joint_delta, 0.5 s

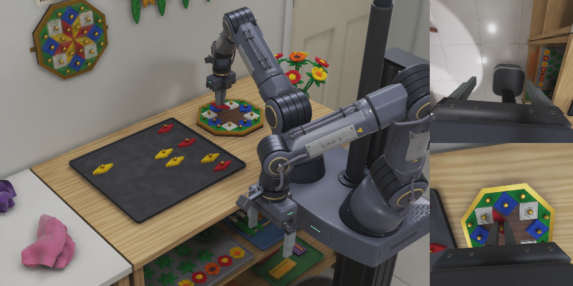R joints 101 41 -9 69 16 49 -29, -84 -729 67, 0 -5 -100, -100 -7 0, 11. L joints -16 20 3 102 -22 66 29, 422 140 280, 0 0 -100, 0 -100 0, 110. Torso joints 531. Base. Camera 1110 868 1189, -49 -67 -55, -81 59 0

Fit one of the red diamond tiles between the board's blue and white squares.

R501516504506507474498496 B500500500
